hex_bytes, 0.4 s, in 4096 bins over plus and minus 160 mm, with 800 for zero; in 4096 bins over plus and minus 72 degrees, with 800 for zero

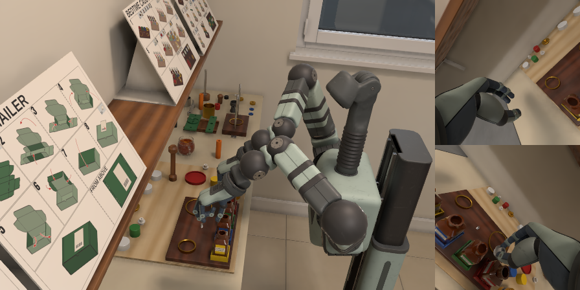R 75 833 1157, 0 100 0, -99 0 13, 3, tips 12 27 104, 14 47 106, 6 38 53, -9 36 47. L 25 747 905, 1 100 0, 100 -1 -5, 22, tips 13 -22 104, 20 -57 105, 5 -56 106, -9 -34 55. Base. Camera 977, 3 51 86, 100 -6 0

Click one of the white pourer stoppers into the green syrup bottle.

92B7A9844800800800FFF800800800800800800800800800800800800800800800800800800BA0800800800800800800800800800800800800800800800
